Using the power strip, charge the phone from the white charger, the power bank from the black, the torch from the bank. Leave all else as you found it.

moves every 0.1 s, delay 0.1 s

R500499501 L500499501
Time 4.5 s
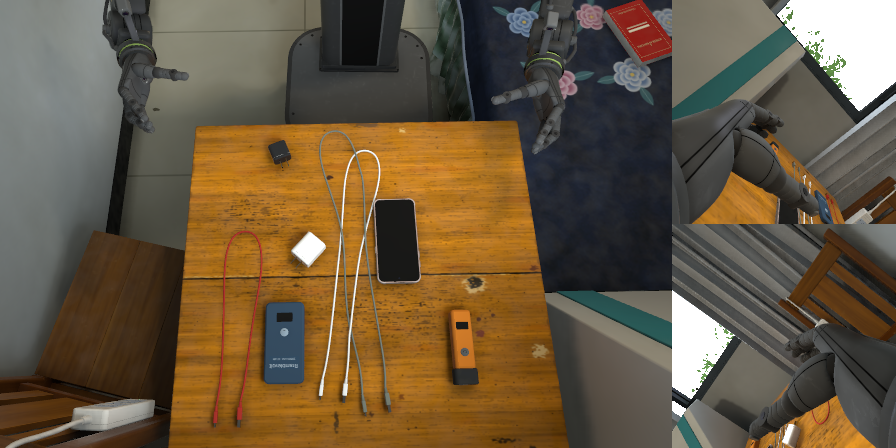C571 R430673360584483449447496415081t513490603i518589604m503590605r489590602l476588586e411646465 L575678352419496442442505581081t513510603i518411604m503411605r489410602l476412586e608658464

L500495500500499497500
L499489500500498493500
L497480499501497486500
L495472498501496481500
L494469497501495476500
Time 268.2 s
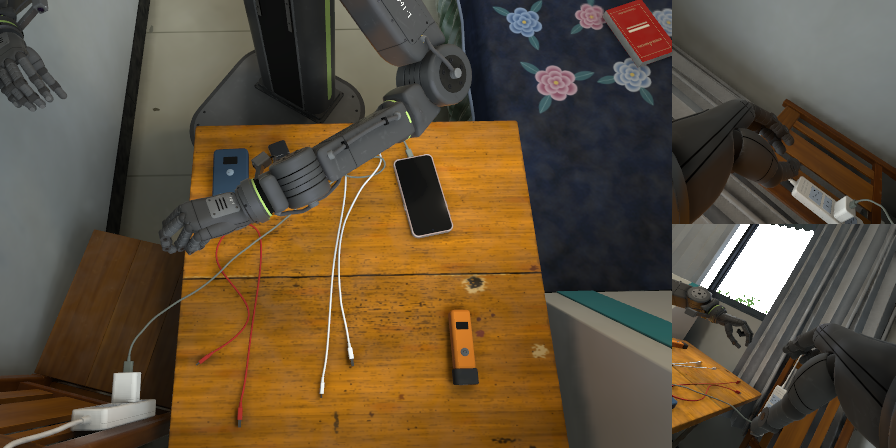C571 R386671360554561442522423440081t513492604i518585605m503586606r489587602l476585587e365688467 L443675296444570457571568519008t513468602i519447604m505449603r492466555l482467549e540671368

L492510454516467501500t499510503i501497501m500495502r500500501l500500501
L493512457517466501500
L496515464517466501500
L499518472517467500500
L502522480517467500500
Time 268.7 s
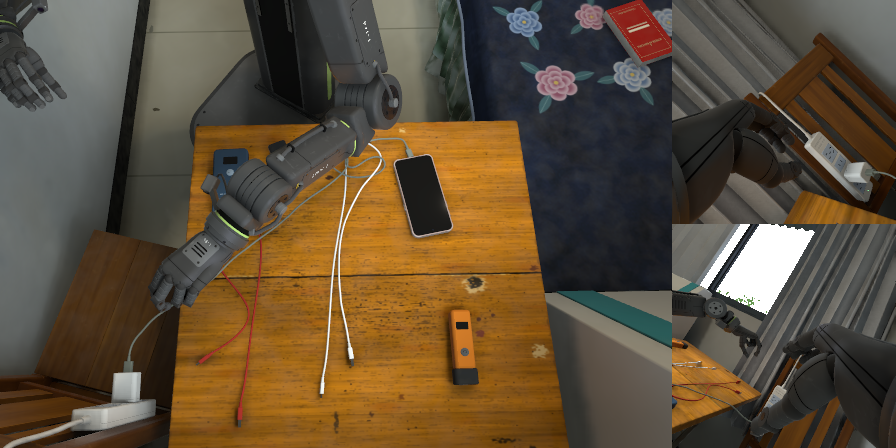C571 R386671360554561442522423440081t513492604i518585605m503586606r489587602l476585587e365688467 L441680279463580453552560561020t512476604i520444605m505445605r492466555l482467550e514687367

L504525486517467500500
L506527489517467500500e450507505
L507528491517468499500e465500498
L507528491517468499500e476495489
L508528491517468499500e482492483
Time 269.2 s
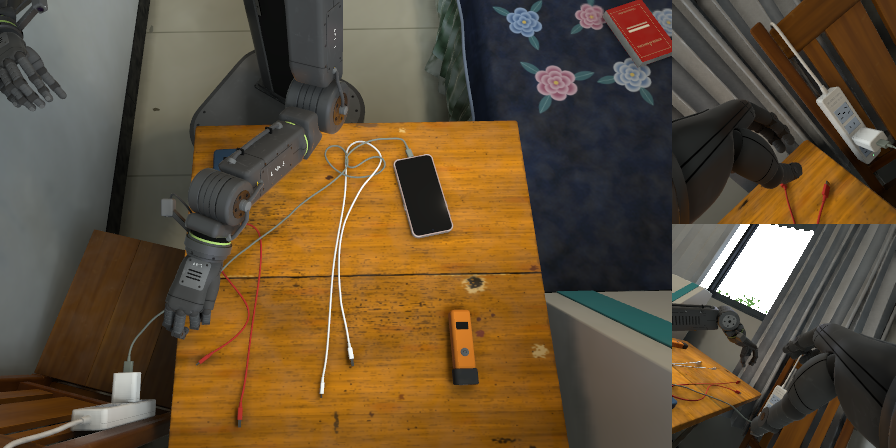C571 R386671360554561442522423440081t513492604i518585605m503586606r489587602l476585587e365688467 L443691273482591462519541589021t512477604i520444605m505444605r492466556l482467550e492692369

L508528491517468500500e484489479
L509528490517467500500e479487478
L509527489516468500500
L509527490516468499500
L508526490516469499500e455482485
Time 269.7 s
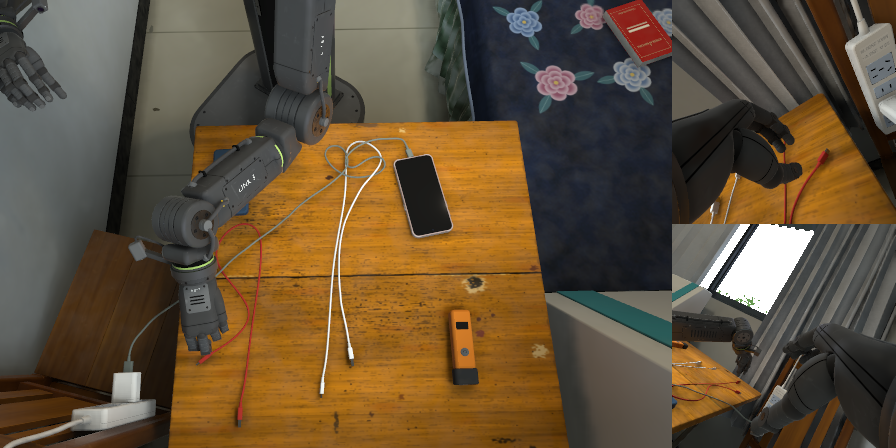C571 R386671360554561442522423440081t513492604i518585605m503586606r489587602l476585587e366688467 L447703269495598480476519595021t512477604i520444605m505444605r492466556l482467550e484688362

L508525491515471499500e448480488
L505522493513476500500e450478490
L504518496511481500500e461479491
L502512498508487500500e474483492
hold
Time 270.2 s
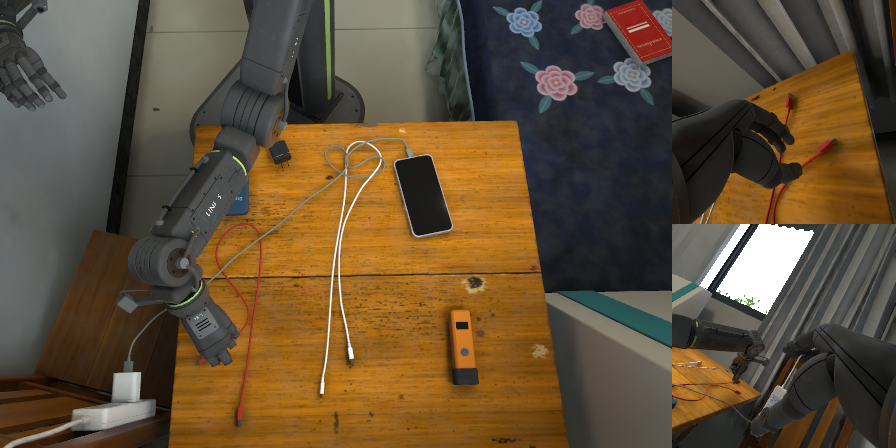C571 R386671360554561442522423440081t513492604i518585605m503586606r489587602l476585587e365688467 L449712266500600498444502583021t512477604i520444605m505444605r492466556l482467550e467680357

hold
hold
hold
hold
L496504497498499502500
L491508494497498503500
